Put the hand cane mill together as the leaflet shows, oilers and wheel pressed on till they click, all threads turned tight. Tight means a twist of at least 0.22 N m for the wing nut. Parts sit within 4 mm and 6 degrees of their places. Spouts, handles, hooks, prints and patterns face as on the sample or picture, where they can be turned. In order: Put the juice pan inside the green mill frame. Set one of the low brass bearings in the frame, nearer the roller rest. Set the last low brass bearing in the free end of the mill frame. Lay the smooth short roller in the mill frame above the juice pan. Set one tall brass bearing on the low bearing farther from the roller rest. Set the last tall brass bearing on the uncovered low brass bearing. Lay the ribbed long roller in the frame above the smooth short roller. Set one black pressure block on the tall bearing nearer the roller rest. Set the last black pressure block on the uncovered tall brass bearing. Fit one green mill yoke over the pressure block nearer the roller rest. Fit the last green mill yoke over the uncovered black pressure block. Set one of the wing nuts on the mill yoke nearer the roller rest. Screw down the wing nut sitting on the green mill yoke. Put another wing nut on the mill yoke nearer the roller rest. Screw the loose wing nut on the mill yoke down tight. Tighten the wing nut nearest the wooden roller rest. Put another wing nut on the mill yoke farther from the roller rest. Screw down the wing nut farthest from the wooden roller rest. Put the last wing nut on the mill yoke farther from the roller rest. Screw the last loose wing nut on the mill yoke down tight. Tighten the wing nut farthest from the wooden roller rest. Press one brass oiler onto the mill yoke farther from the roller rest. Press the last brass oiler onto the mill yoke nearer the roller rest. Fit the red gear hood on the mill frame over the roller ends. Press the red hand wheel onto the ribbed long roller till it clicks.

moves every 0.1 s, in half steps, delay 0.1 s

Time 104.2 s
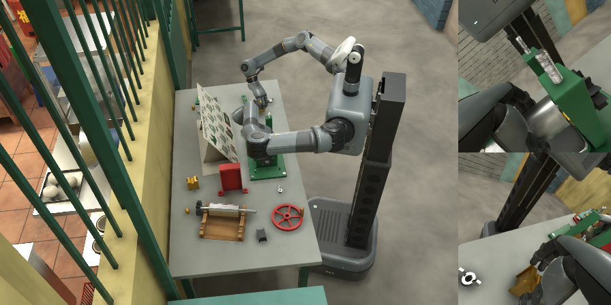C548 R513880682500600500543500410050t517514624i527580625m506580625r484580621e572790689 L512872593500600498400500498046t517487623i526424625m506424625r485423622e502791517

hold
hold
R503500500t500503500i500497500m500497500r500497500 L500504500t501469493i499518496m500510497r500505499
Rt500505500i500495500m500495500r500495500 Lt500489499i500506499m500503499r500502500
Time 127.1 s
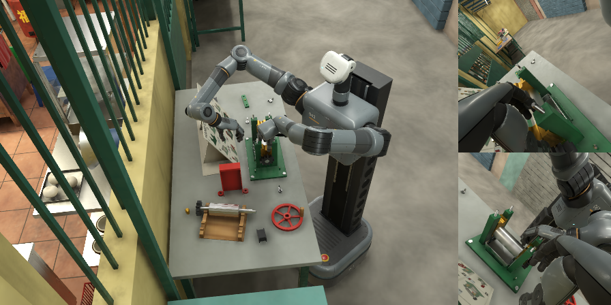C548 R473828568500600499598500520049t517514624i526579625m506579625r485579621e490767633 L515849576497600499502500400048t517486624i526421625m506421625r485421621e553757484

L501430486e524480473
L501444466e528490459
L502462442e531502443
L503478418e540508431
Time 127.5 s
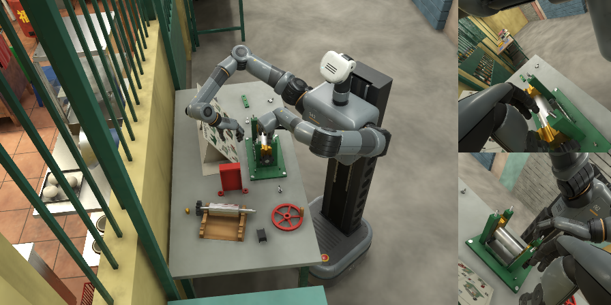C548 R473828568500600499598500520049t517514624i526579625m506579625r485579621e490768633 L516837569497600499502500400048t517486624i526421625m506421625r485421621e559754475

L504490404
L509490397
R502500499t500498500i500502500m500502500r500503500 L512484397e561516429
R504498489498496501500t500493500i501508500m500508500r499508500 L514476401e569510439
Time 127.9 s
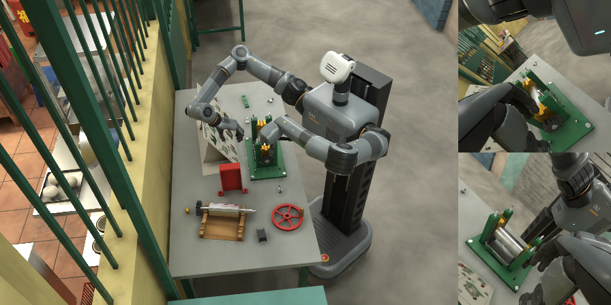C548 R473828567500600499598500520049t517514624i526579625m506579625r485579621e490767633 L517834550497600500502500400048t517486624i526421625m506421625r485421621e567757462

R508498475498490501500t500490500i501510500m500510500r499511500 L517466404e572508446
R513500453497484503500r499508500 L521456405e576506454
R518500431497478505500 L522448410e576502464
R520500417497470505500 L524442416e574498473
